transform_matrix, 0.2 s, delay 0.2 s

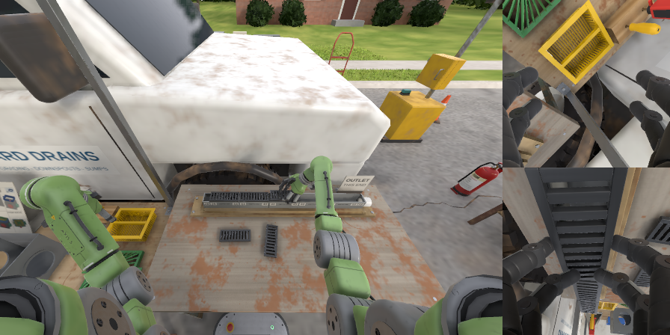R 608 -162 964, 11 45 -89, -99 1 -12, 51, tips 18 -37 147, 18 30 147, -18 15 144, -18 -14 144. L 440 568 1094, 31 33 -89, 57 68 45, 96, tips 18 57 147, 18 -55 147, -18 -56 147, -18 57 147. Base. Head 0 45. Camera 115 1 1651, 71 0 -71, 0 -100 0
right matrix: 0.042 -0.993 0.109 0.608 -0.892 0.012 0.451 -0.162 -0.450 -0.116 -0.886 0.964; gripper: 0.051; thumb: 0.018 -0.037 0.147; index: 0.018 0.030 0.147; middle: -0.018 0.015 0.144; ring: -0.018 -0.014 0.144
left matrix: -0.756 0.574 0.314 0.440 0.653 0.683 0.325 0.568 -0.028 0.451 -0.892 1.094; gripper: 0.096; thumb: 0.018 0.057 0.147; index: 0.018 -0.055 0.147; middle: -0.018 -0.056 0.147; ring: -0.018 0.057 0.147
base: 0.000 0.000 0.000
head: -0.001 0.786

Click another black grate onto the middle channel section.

right matrix: 0.037 -0.994 0.098 0.606 -0.888 0.013 0.460 -0.161 -0.459 -0.104 -0.882 0.955; gripper: 0.035; thumb: 0.018 -0.018 0.143; index: 0.017 0.004 0.139; middle: -0.018 0.006 0.140; ring: -0.018 -0.005 0.140
left matrix: -0.757 0.574 0.314 0.440 0.653 0.684 0.325 0.568 -0.028 0.451 -0.892 1.094; index: 0.018 -0.056 0.147; middle: -0.018 -0.057 0.147; ring: -0.018 0.056 0.147
head: 0.001 0.785
